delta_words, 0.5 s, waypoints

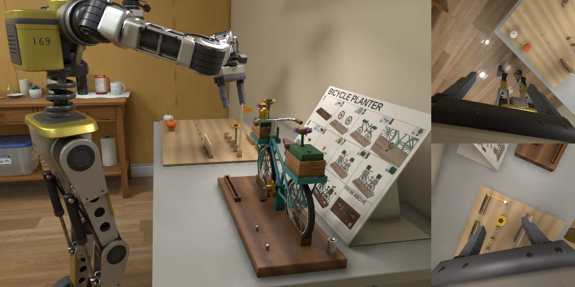R 66 215 1143, 18 97 -18, -69 0 -72, 77. L -340 22 1468, 0 100 0, 65 0 -76, 110. Base. Camera 404, 0 30 95, 100 -1 0

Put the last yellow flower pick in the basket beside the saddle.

R left 5 down 12 away 21 cw 6 L right 0 tipaway 0 B500500500
